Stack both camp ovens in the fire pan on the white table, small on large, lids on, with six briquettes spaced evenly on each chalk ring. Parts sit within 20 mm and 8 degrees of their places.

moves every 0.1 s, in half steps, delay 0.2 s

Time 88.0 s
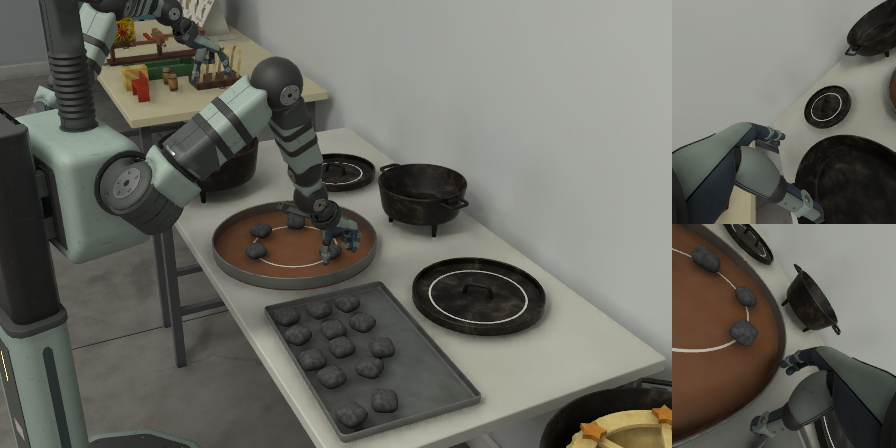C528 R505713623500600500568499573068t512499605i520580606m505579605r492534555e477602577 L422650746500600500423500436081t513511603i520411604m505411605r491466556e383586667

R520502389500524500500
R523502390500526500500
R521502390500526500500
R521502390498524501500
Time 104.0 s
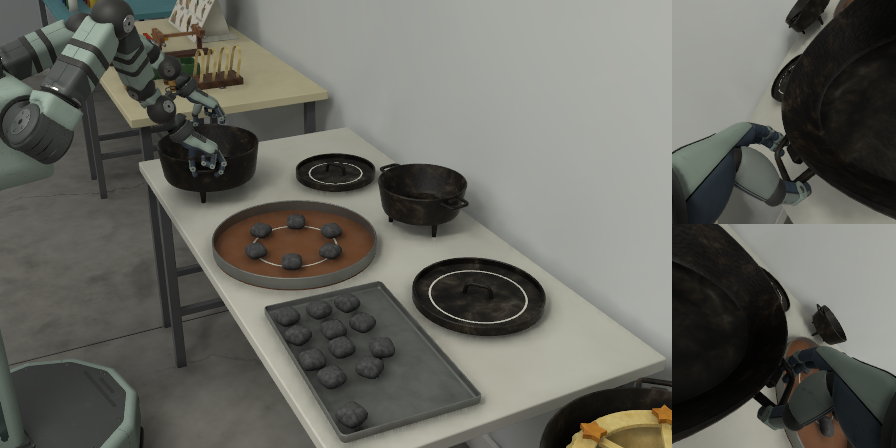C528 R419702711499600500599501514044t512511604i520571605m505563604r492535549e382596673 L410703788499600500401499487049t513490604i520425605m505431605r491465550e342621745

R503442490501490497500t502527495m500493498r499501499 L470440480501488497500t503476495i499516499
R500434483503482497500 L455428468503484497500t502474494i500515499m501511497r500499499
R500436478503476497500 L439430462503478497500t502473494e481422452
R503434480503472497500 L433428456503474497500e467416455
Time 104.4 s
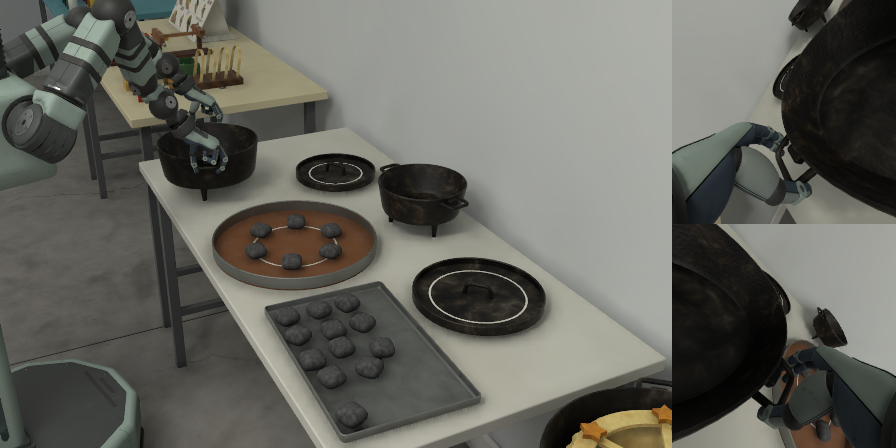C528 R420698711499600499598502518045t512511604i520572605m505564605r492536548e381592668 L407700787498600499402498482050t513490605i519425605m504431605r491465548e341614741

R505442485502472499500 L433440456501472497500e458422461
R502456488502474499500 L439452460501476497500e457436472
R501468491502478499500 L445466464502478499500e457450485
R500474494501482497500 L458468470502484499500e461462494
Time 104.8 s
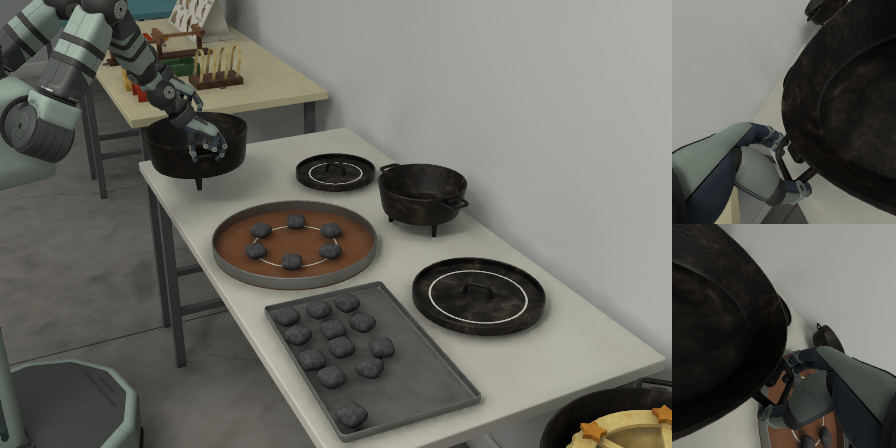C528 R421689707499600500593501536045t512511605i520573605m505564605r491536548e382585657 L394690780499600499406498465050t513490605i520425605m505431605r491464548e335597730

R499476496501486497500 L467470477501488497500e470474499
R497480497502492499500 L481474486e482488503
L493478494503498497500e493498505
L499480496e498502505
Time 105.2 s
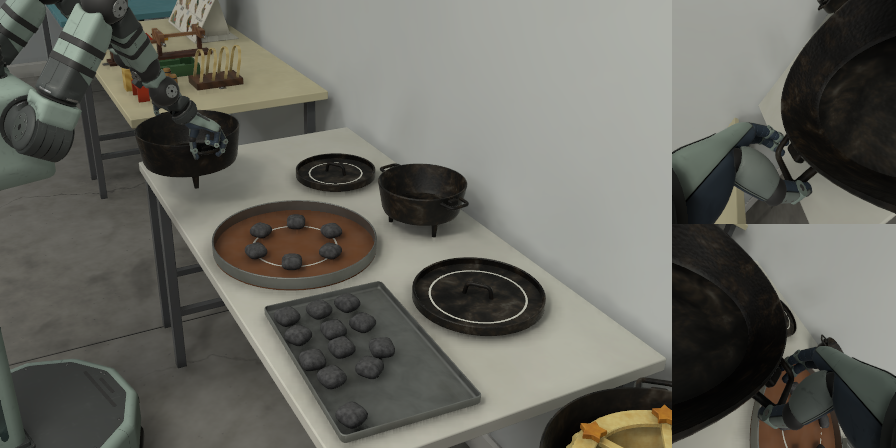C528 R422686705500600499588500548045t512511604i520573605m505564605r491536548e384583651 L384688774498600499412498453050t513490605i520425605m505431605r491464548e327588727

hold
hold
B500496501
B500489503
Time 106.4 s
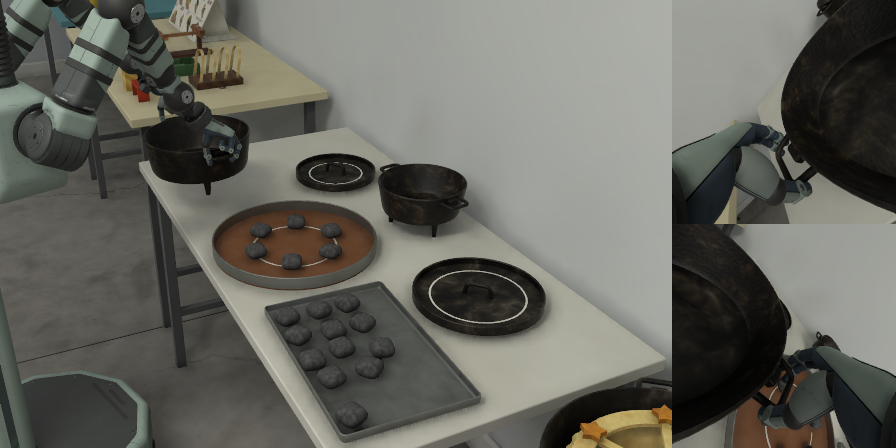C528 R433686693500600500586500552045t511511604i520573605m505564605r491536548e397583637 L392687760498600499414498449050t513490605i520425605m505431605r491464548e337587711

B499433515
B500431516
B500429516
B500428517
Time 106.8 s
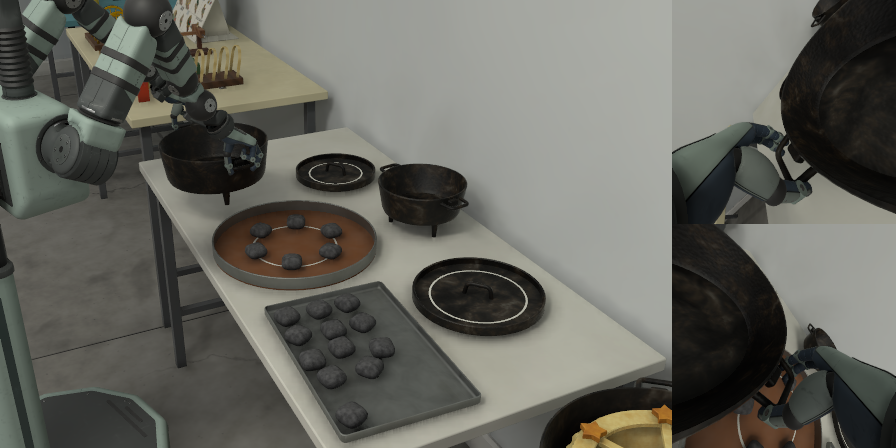C528 R448686679500600500583500555045t511511604i520573605m505564605r491536548e415583621 L405687744498600499416498445050t513490605i520425605m505431605r491464548e351587693

B499428517
B499428516
B499430515
B499432515
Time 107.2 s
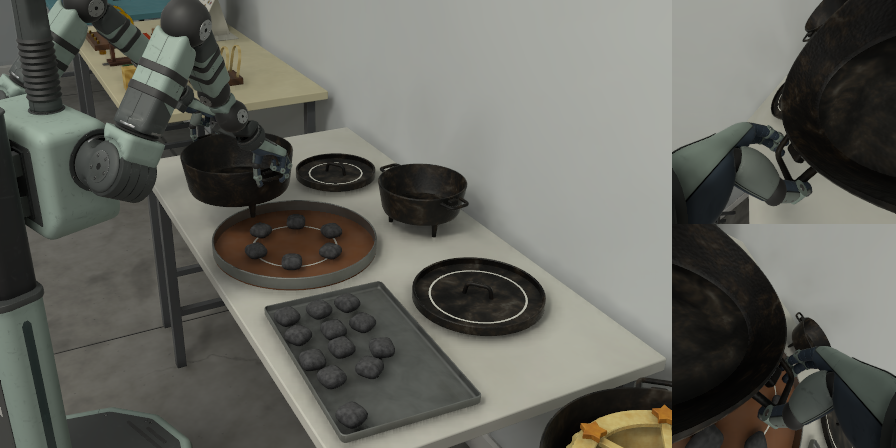C528 R467686663499600500581501559045t511511604i520573605m505564605r491536548e436583604 L420687726498600499419498441050t513490605i520425605m505431605r491464548e369587672

B500436515
B500439514
B500445513
B499450511
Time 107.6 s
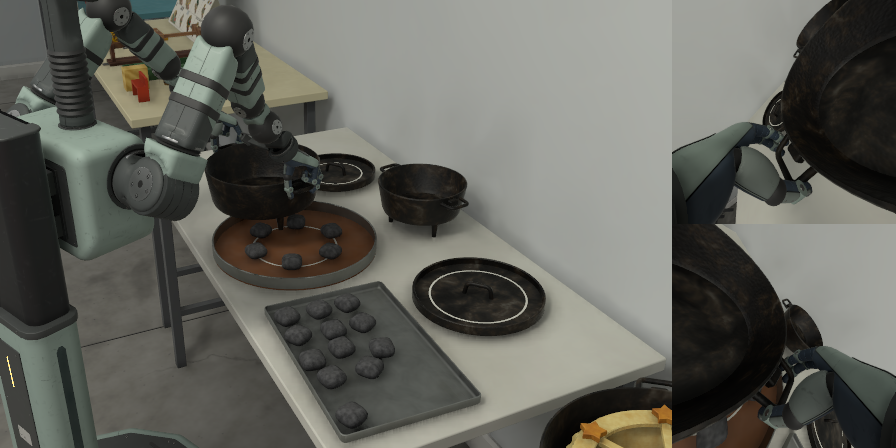C528 R485686648499600500578500563045t511511604i520573605m505564605r491536548e457583588 L435687708498600499422498438050t513490605i520425605m505431605r491464548e387587653

B499456510
B499463509
B500470507
B500478505
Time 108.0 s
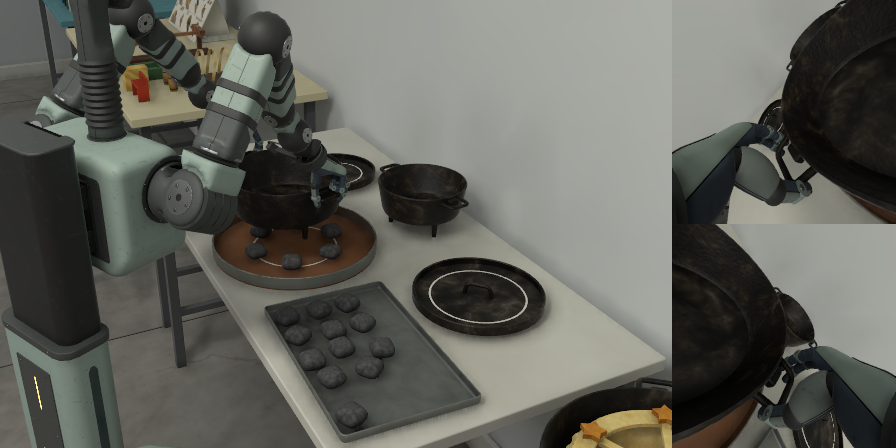C528 R499686638499600500576501565045t511511604i520573605m505564605r491536548e473583577 L448687697498600499424498435050t513490605i520425605m505431605r491464548e401587639

B500485503
hold
hold
hold
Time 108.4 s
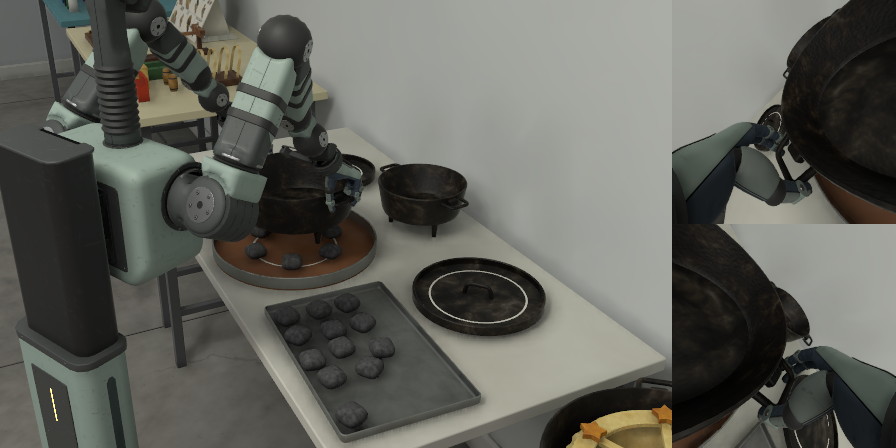C528 R506686633499600500575500566045t511511604i520573605m505564605r491536548e480583572 L454687691498600500425499434050t513490605i520425605m505431605r491464548e407587633

hold
hold
hold
hold
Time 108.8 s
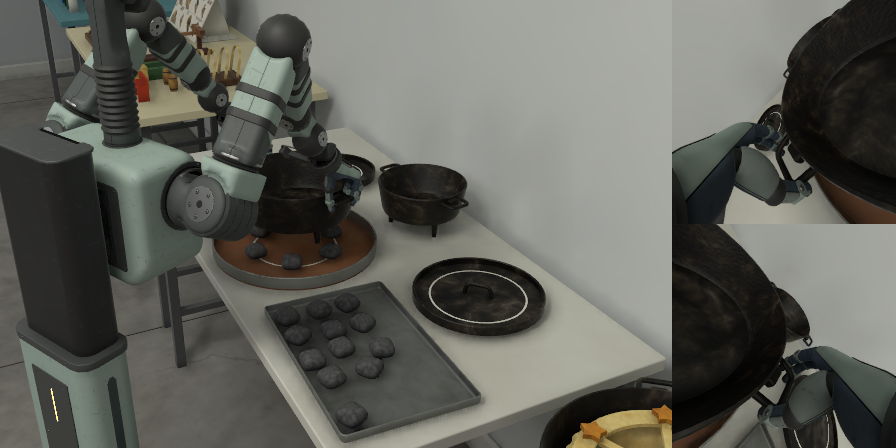C528 R505686633500600500575500566045t512511605i520573605m505564605r491536548e481583572 L453687692499600499425499434050t513490605i520425605m505431605r491464548e407587633

hold
hold
R493494499 L490494497500500500500
R490504502 L487504501
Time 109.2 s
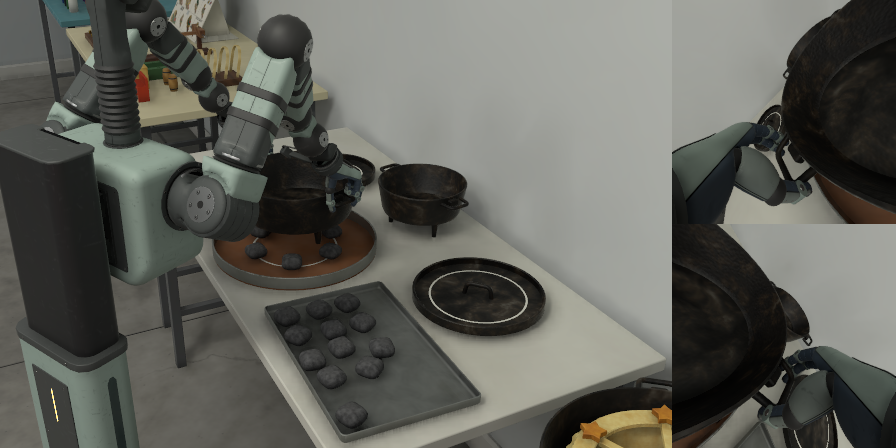C528 R506686633500600500575500566045t512511605i520573605m505564605r491536548e481583572 L454687691499600499425499434050t513490605i520425605m505431605r491464548e407587633

R485518506 L484518504
R486524508 L485524506502498499500
R490526506500498500500 L486526503
R492522501 L491520499
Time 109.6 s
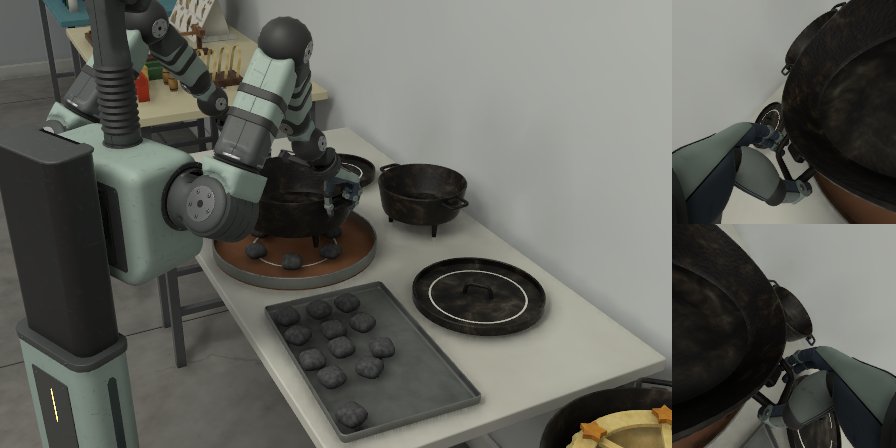C528 R505690634499600500575501567045t512511605i520573605m505564605r491536548e481585575 L452690692498600499425498434050t514490605i520425605m505431605r491464548e408589636

R494516496 L496514495
R495508493 L497506493
R498496494 L498496494
L498488494
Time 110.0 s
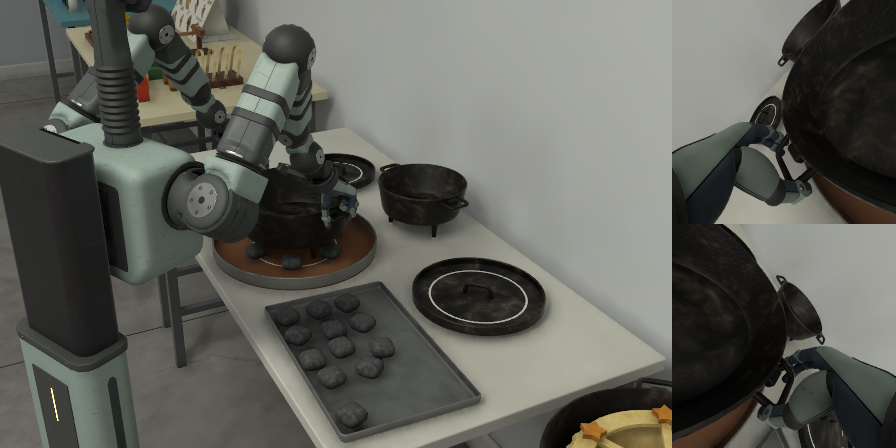C528 R503698636499600499574501567045t512511605i520573605m505564605r491536548e482589581 L450698694498600499426498433050t513490605i520425605m505431605r491464548e410593640

R497484497
hold
hold
hold
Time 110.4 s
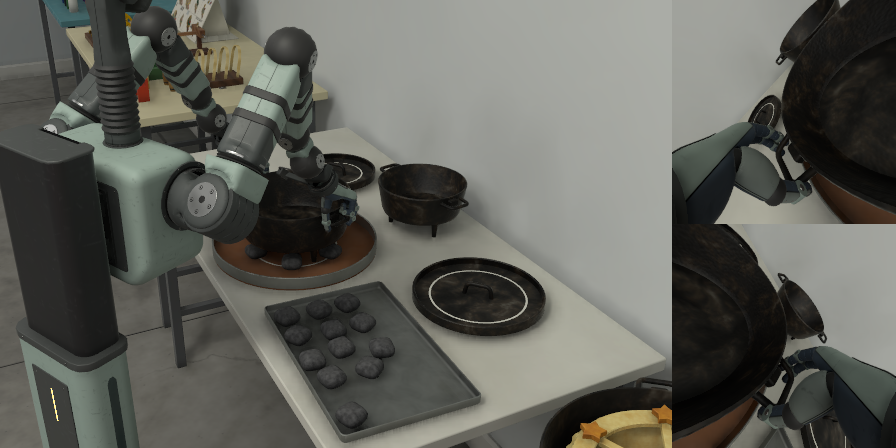C528 R503699636499600499574501567045t512511605i520573605m505564605r491536548e482590582 L450700693498600499426498433050t513490605i520425605m505431605r491464548e410594640

R496504495t501514498i499491500m500496499 L498502494t500486498i499508500m500506499
R496512495t500499500i500499500m500499500 L498510494t501500500i500501500m500501500
R498510494i500501500m500501500 L498510494t500501500i500499500m500499500
R496508495 L496512495
R496510495t501500500m500501500 L496512495t500501500i500499500m500499500
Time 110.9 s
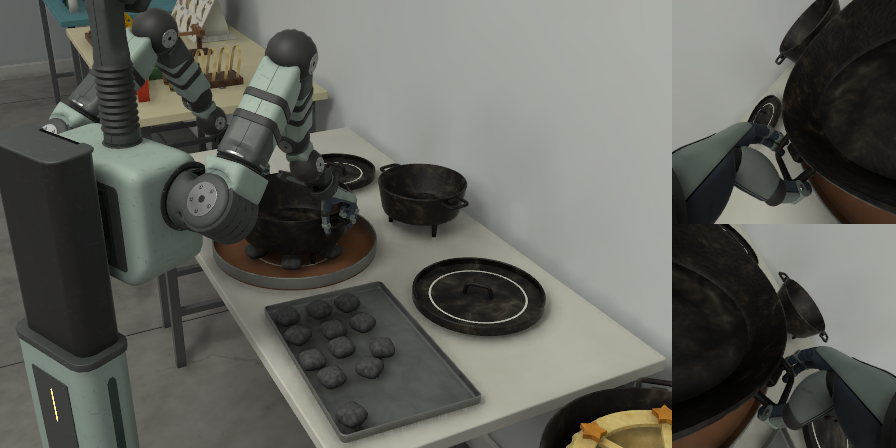C528 R503701636499600500574500567046t511510604i520573605m505564605r491536548e483592584 L451701693499600500426499433051t513490604i520424605m505431605r491464548e411595641

Rt500499500i500500501m500501500 L496510495m500499500
R499506496t500495500i500504500m500505500 Lt500505500i500496500m500495500
Rt500492500i500508500m500511500r500499503 Lt500509500i500492500m500492500r500501504
Rt501490500i499509500m500514501r500499504 Lt500511500i499492500m500490500r500502505
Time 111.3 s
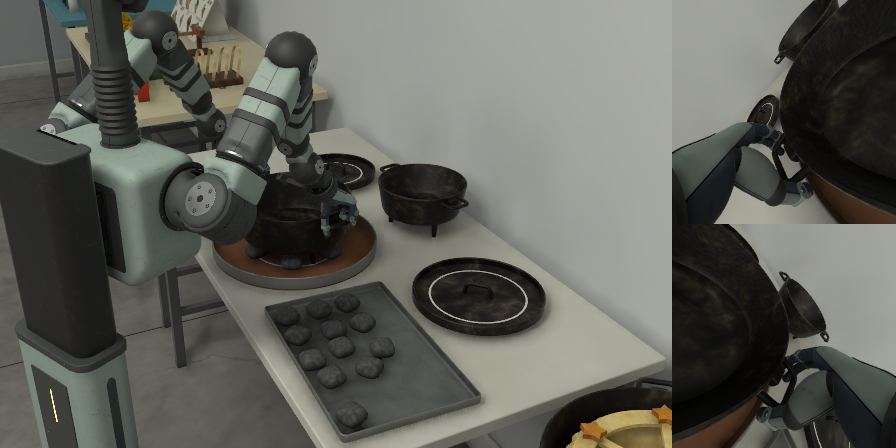C528 R503702636499600500574500567049t512509604i520576605m505566605r491536548e483593585 L451703693499600500426499433054t513492605i520422605m505429605r491464548e412597642

Rt501489500i499509499m500514500r500499504 Lt499511500i499492499m500489500r500502506
Rt501491500i500506499m500511500r501499504 L497498499t499508500
Ri500502500r501499503 Li500499500r500500503
Rm500503500r500499503
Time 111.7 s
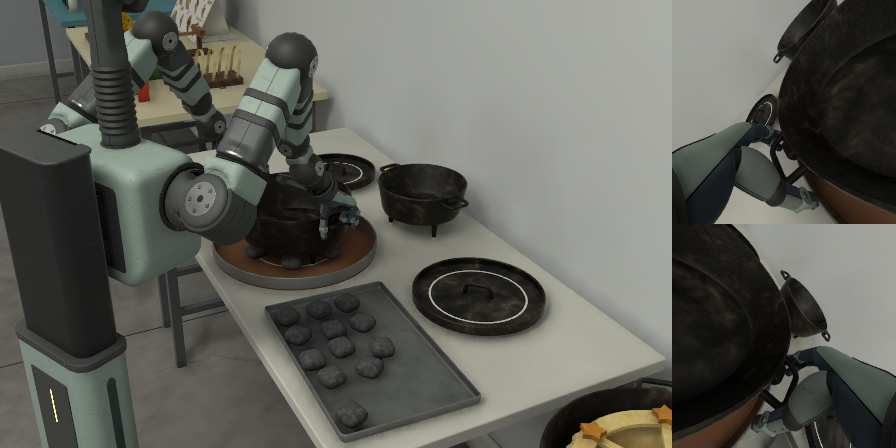C528 R503703635499600500574501567072t512498605i520586605m505579606r491535551e483593585 L450703693499600500426499433075t513503605i520412605m505419606r491466553e412597643

Ri500498501r500499502 Li500503501r500500501
R499496498i500498501
Ri500498501
hold
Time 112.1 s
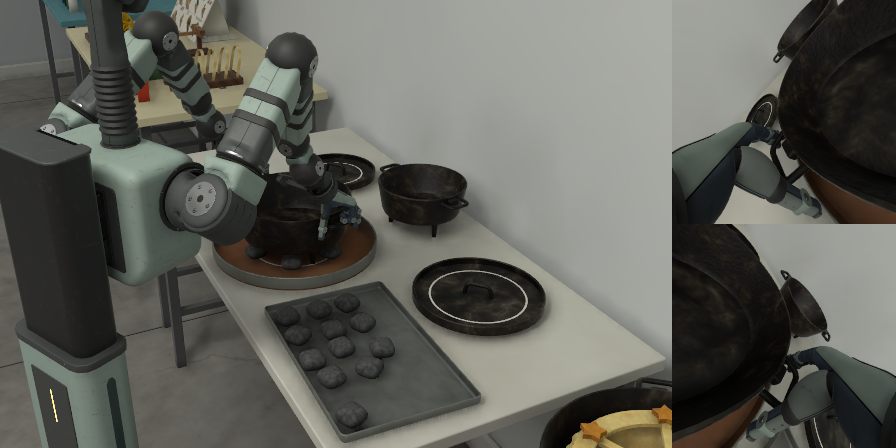C528 R503703635499600500574501567081t513493604i520588605m505586605r492534555e483593585 L450704693499600500426499433081t512507604i520412605m505415605r491466555e412597643

Li500501501
Ri500499500
Li501502501
R500482496t500504500i500501499m500497500 L496482500t500503499i501499500m500496500
R504454494t500507500m500493500 L490454502
R521434487502496499500t500510500i500503499m500490500 L477428513502496499500i500498499
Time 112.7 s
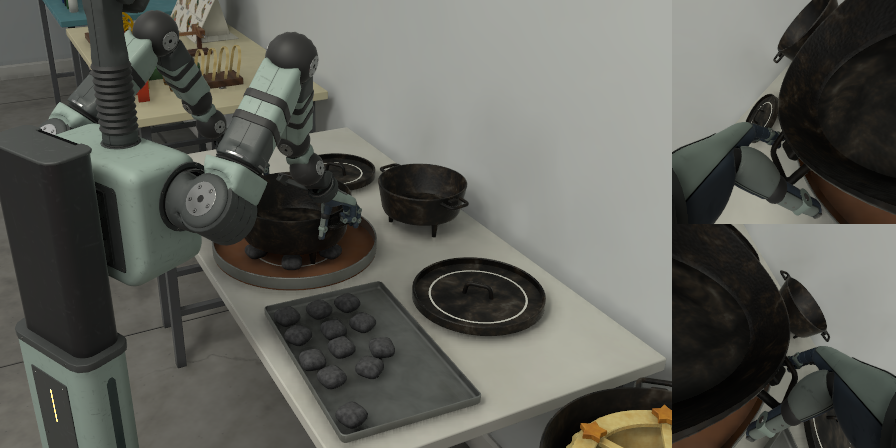C528 R503703636499600500574501567080t513493604i520585606m505586605r492534556e483593585 L450703693499600500426499433081t512507604i520413605m505415605r491466555e412597643

R549432478502490499500t500510500m500489500 L460420533502492499500
R578454469500486500500t500511500m500489500 L445430552499488498500m500499500
R594484466500484500500t500511500m500489500 L435448565499486498500
R602508465500484500500t500503500i500499500m500499500 L430462571500486500500
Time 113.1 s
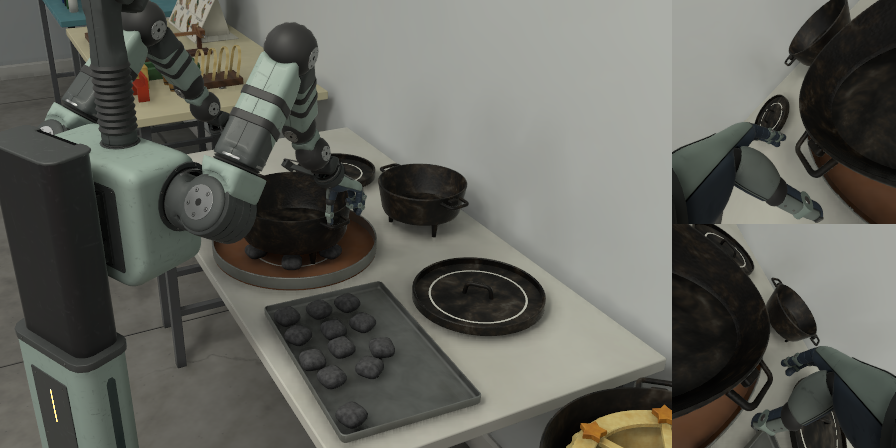C528 R508691633500600500572500569065t513503605i520584606m505576605r492534556e485586575 L446691697499600500428499431081t512510603i520414605m505411605r491466555e406590639

R600522464500484500500t500510499i500493501m500496499r500500498 L427468570500486500500
R597528463499482498500t499500500i500500499m500498500r500501500 L432472562500486500500
R595534462499482498500t500503500i501500499m500495500r500500501 L444476548502488499500
R595536464502484499500i501500498r500500501 L463484532502492499500
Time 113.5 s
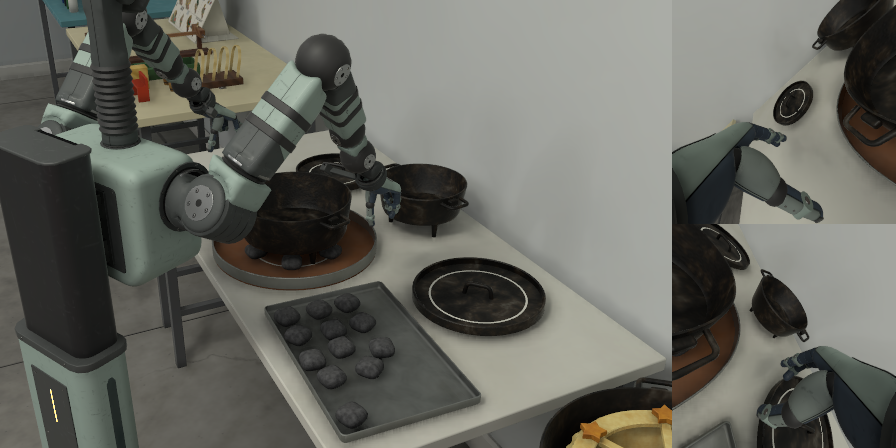C528 R529691626500600500564500577051t513512605i519581607m505569605r492534555e500590562 L432682712499600500435499424081t512510603i520415605m505410606r491466555e395587644

R594540465502484499500i501497498 L483492516
R594540465500484500500t500501500i500497498
R594540465499484498500i500496499
R592538465501484497500i500493500
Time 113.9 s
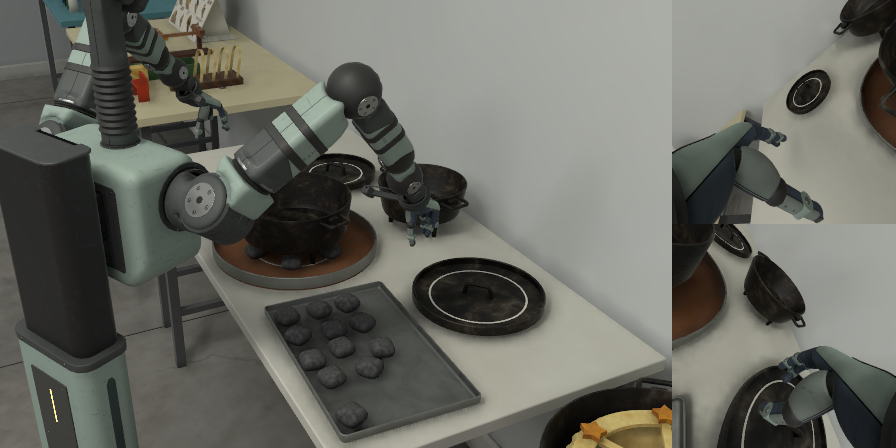C528 R549699619500600501554499584043t513514605i520576607m505564605r492534556e512600555 L424679720500600500440500420081t512510603i520415605m505410606r491466555e390588647

R590538466502484499500i500490500
R581534470500486500500t500504500i500499500m500497500
R566528476500490500500t501516497i499496500m500492498r500500498
R542516485501494497500t500499500i500498500m500501500r500500499
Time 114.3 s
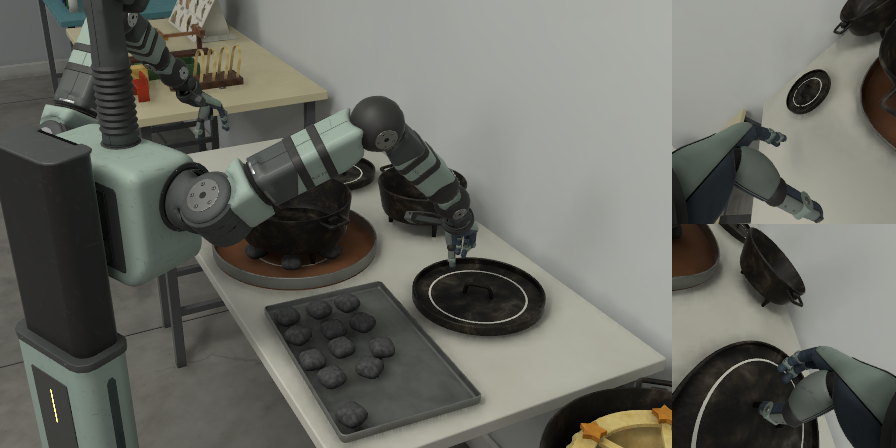C528 R569708612500600501543499590039t513515605i520569606m505564605r492534556e521613552 L424679720500600500440500420081t512510603i520414605m505410606r491466555e390588647

R517504493t500496500i500495499m500503500r500500501
Ri500497500r500500501
R496496500500500500500i500498500
hold
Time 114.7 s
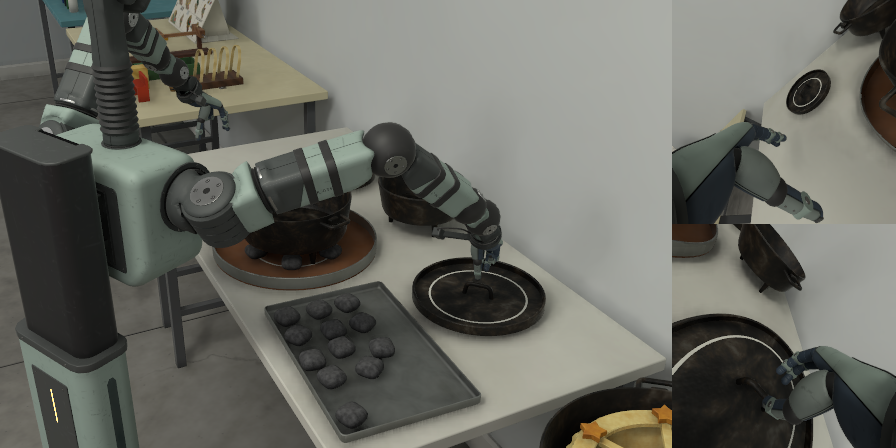C528 R580712608501600501538499592032t513519604i520566605m505562605r492534555e524622552 L424679719499600500440500420081t512510603i520414605m505410606r491466555e390588647

hold
hold
hold
R496496501
hold
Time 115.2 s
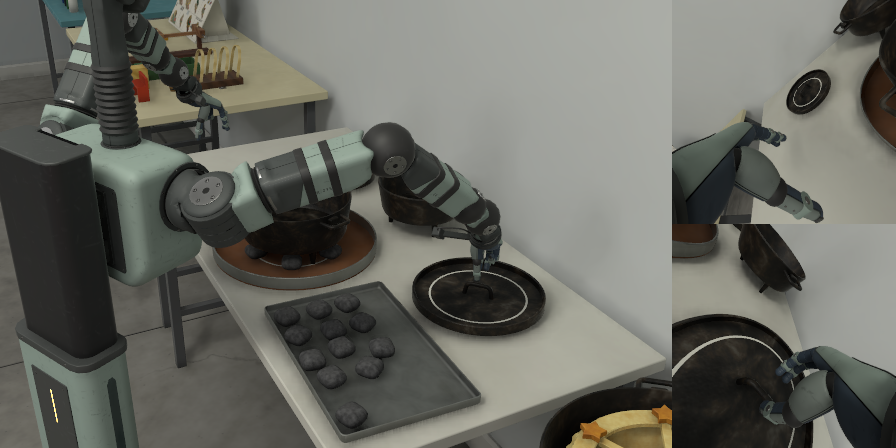C528 R579712608501600501538499592036t513515604i520564605m505564605r492534555e524622552 L424679719499600500440500420081t512510603i520414605m505410606r491466555e390588647

hold
hold
hold
R497512499t500501500i500499500
R497526499t500505500i500495500m500496500
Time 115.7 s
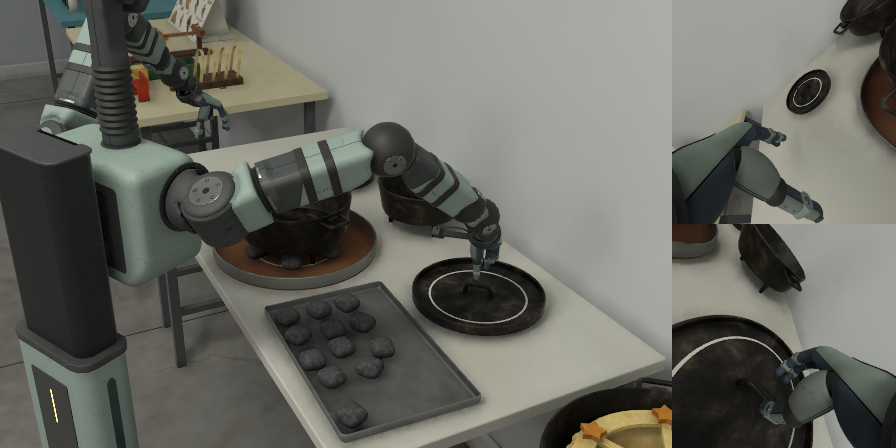C528 R579712608501600501538499592036t513515604i520564605m505564605r492534555e524622552 L424679719499600500440500420081t512510603i520414605m505410606r491466555e390588647

R497536499i500495500 L498500501
R497538499t500505500i500495500m500496500
R497532499t500504500i500495500m500496500
R497520499t500504500i500495500m500496500
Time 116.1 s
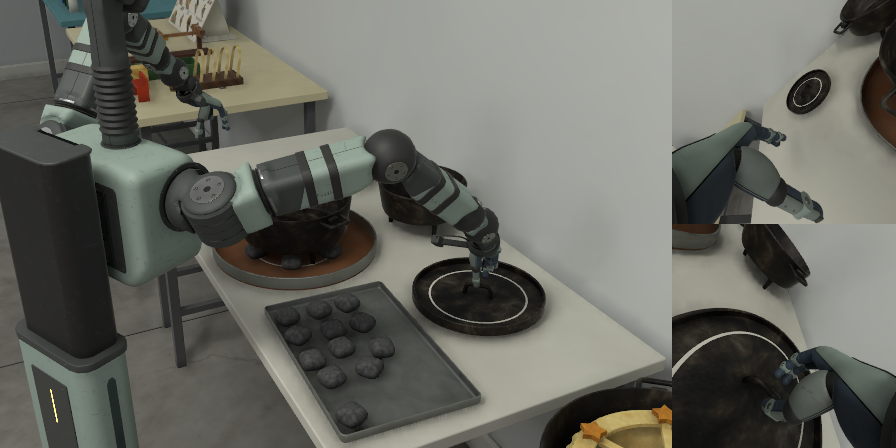C528 R579718608501600501538499592028t513519604i520559605m505561605r492534555e525625553 L424679720499600500440500420081t512510603i520413605m505410606r491466555e391588647

R497508499t500504500i500495500m500496500
Rt500504500i500494500m500496500
Rt500504500i500494500m500496500
Rt500504500i500494500m500496500
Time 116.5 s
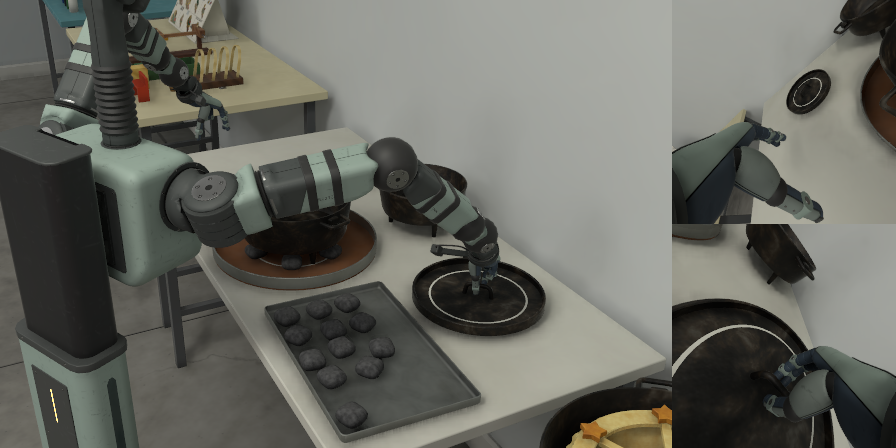C528 R579722608501600501538499592019t513524604i520554605m505556605r492534555e526629554 L424679720499600500440500420081t512510603i520413605m505410606r491466555e390588647

Rt500504500i500494500m500496500
Rt500504500i500494500m500496500
Rt499504500i500494499m500496500
Rt499504500i500496499m500496500
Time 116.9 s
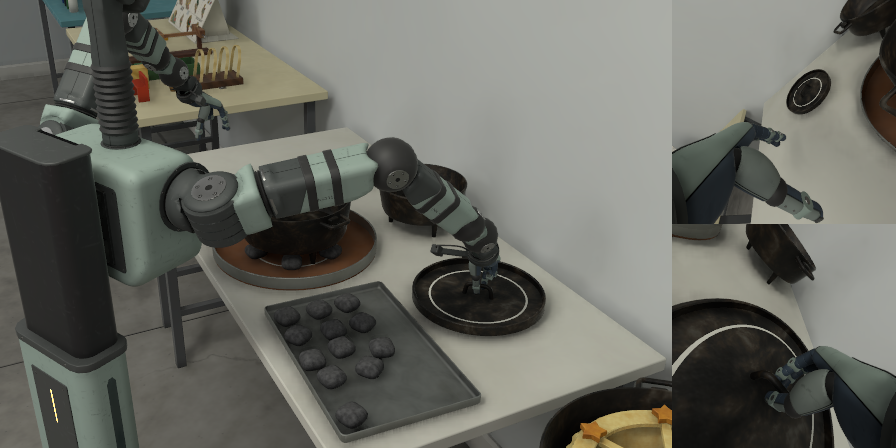C528 R579722608501600501538499592008t513528604i520547606m505551605r492534555e526630554 L424679720500600500440500420081t512510603i520413605m505410606r491466555e390588647

Rt500504500i500499499m500496500
Rt500500499m500496500
Rt500499500m500496500
Rt500501500m500499500
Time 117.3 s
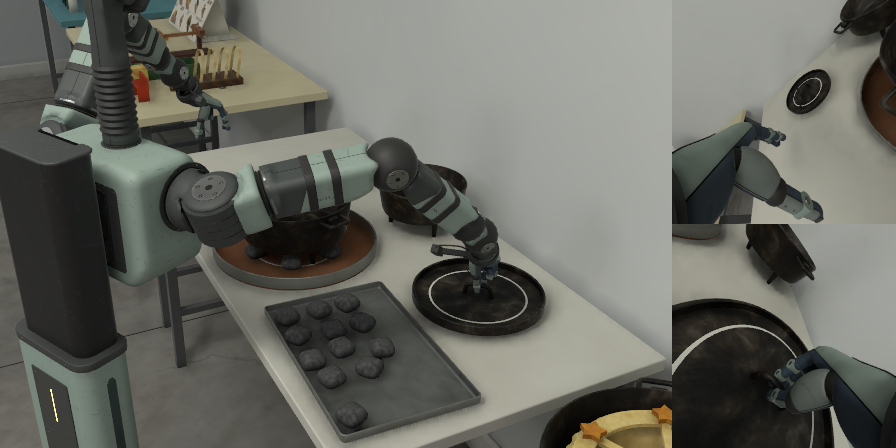C528 R579722608501600501538499592002t513532605i521545606m505547605r492534555e526630554 L424679720499600500440500420081t512510603i520413605m505410606r491466555e390588647

Rt502518494i497492497m500494497r500500499
Rt504532483i496484492m499487491r500500497
Rt506539473i494479488m498483487
R498488501t506536475m498484489e501498497 L497492499e505498502
R499472503t506534477r500500498e501484497 L497478499e505484502
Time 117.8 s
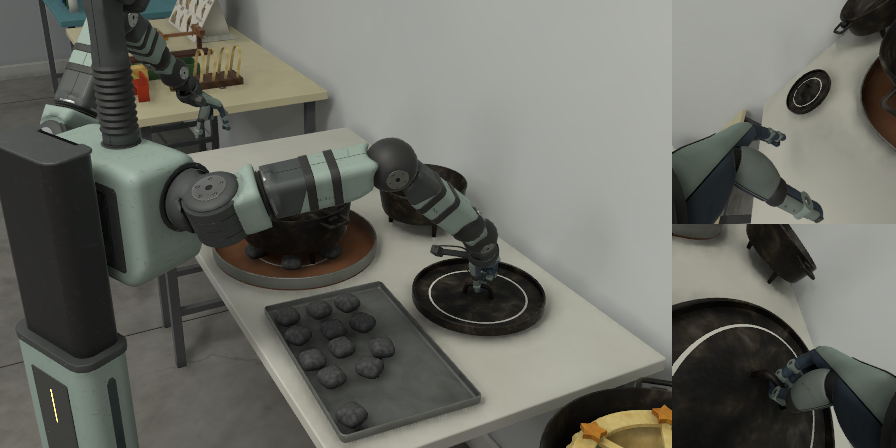C528 R579723608500600501538499592000t513535604i519544605m505543604r492534554e526630554 L424679720499600500440500420081t512510603i520413605m505410606r491466555e391588647

R497452503t505533478m498486491r500500498e501466502 L495462498e503468503
R497430503t506534475i494480489m498485490r500500498e499450503 L492450497e501458504
R493416505t506535475r500500498e496442501 L490444497e503456501
R493410503e496438500 L490448497e503460503
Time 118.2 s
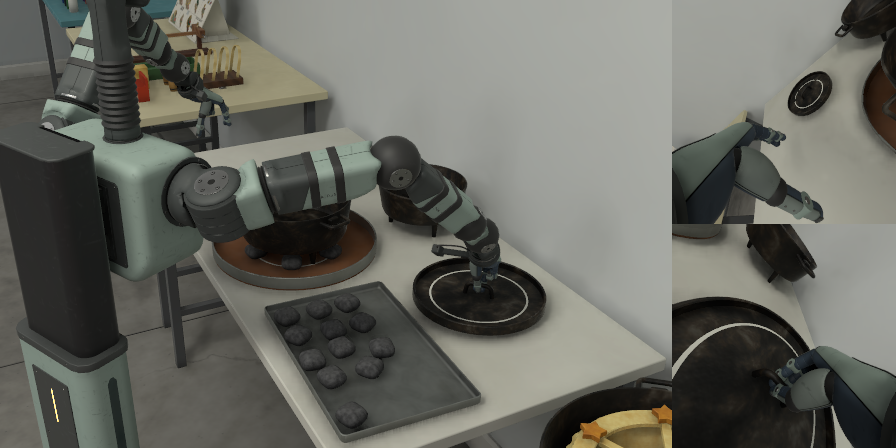C528 R580721608500600500539500592000t513537603i520543605m505542603r492534552e526627553 L425675720499600500440500420081t512510603i520412605m505410606r491466555e391584646

R494422502r500500498e498446501 L493456499e504464505
R498434501e499456503 L495460498e505464507
R497446499e500460504 L496462500e505464507
R496440500r500501499e499458503 L495458498e505464507
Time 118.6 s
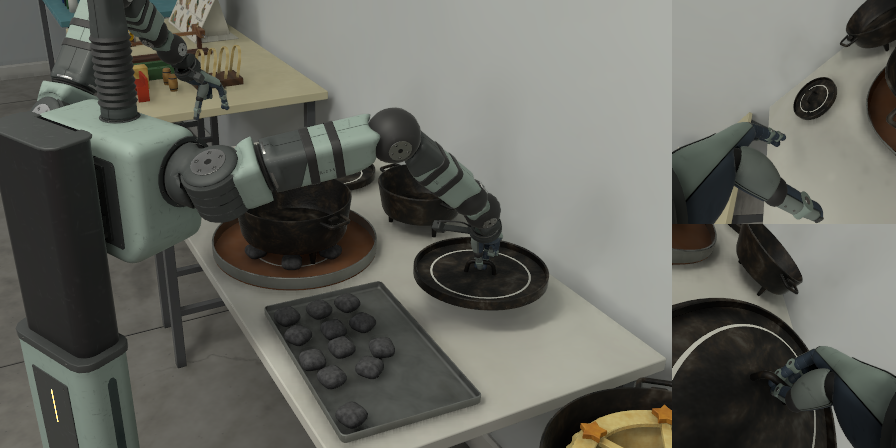C528 R579707608501600501538499592000t512538603i520543605m505543604r492534550e526614552 L424664720499600500440500420081t512510603i520412605m505410606r491466555e390574646

R494442500e499460503 L493460499e505466507
R494454500e501470504 L490472497e508472510
Re501488504
Rr500501499
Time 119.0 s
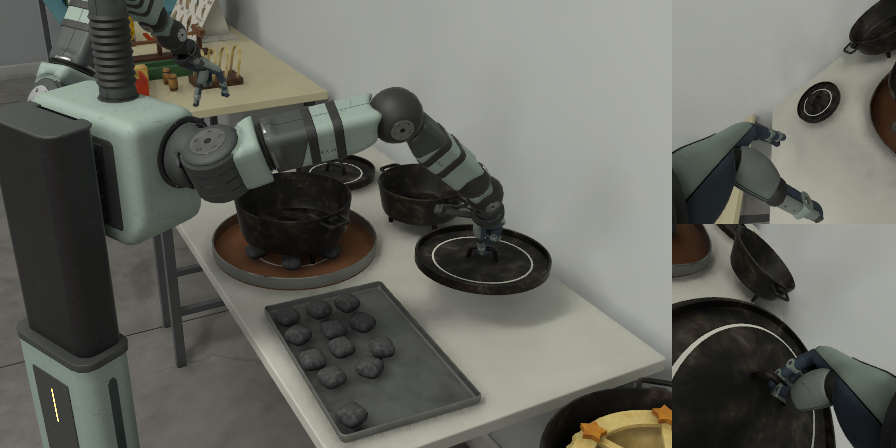C528 R580699608500600501538499592000t513538603i520543605m505542604r492535548e526606552 L425656720499600500440500420081t512510603i520412605m505410606r491466555e390565646

hold
R496480500
hold
L492496497
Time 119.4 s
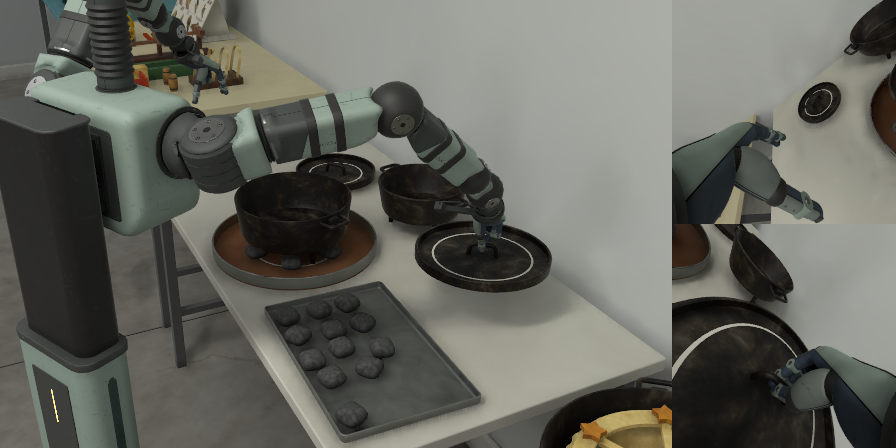C528 R580698608500600500539499592000t512538603i520543605m505543604r492536547e526605553 L424655720499600500440500420081t512510603i520412605m505410606r491466555e391563647

R488476503
R481472506502502499500
R472466511502504499500
R462462513500506500500
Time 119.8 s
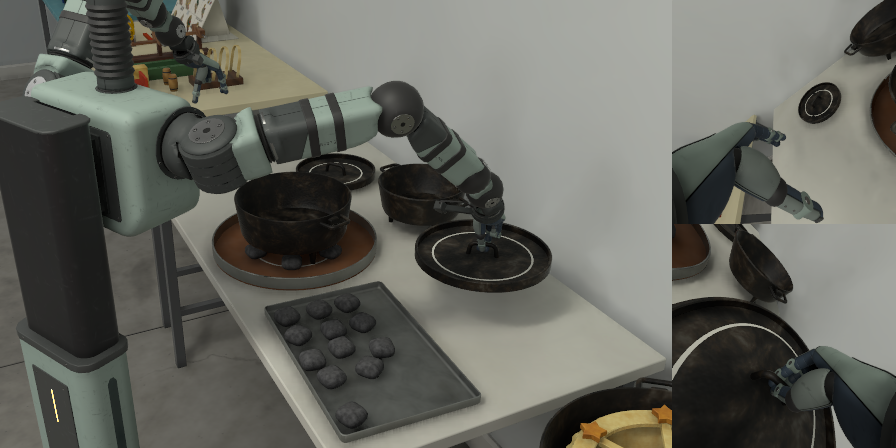C528 R579698608500600501539499592000t512538603i520543605m505542604r492536547e526604553 L424655720499600500440500420081t512510603i520412605m505410606r491466555e391563647

R452456519500508500500
R442450523501510497500
R433444527501512497500
R426438530502514499500
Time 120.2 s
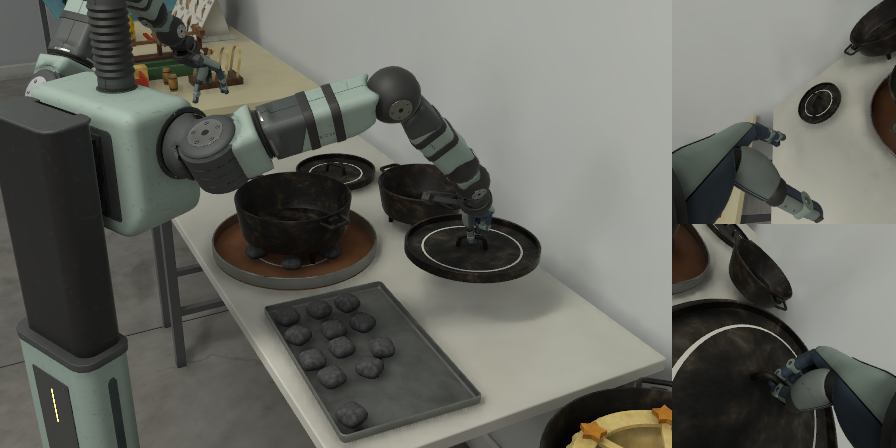C528 R573694611500600501542500591000t512538603i520543605m505543604r492536547e524597553 L425655720499600500440500420081t512510603i520412605m505410606r491466555e391563647

R419438535502514499500
R418440537502514499500
R415446536500516500500
R414452537500516500500
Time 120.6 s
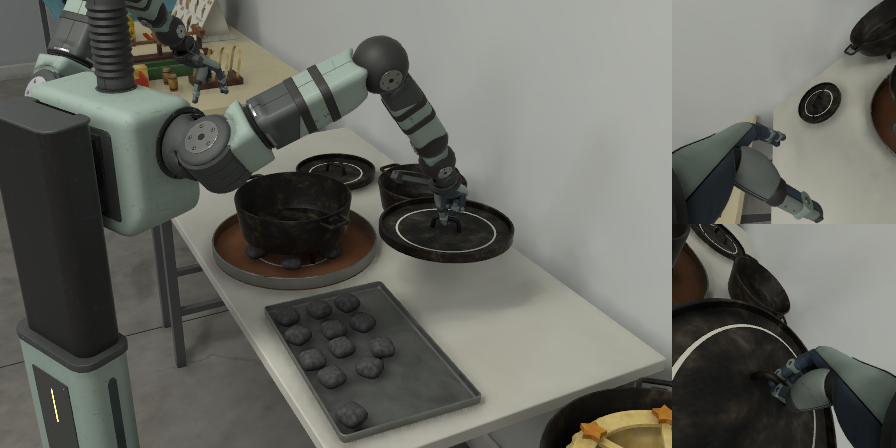C528 R558686618500600501551499586000t512538603i520543605m505542604r492536547e518585555 L424655720499600500440500420081t512510603i520412605m505410606r491466555e391563647

R412460538500516500500
R414466537501516497500
R420472532501514497500
R426474530502514499500
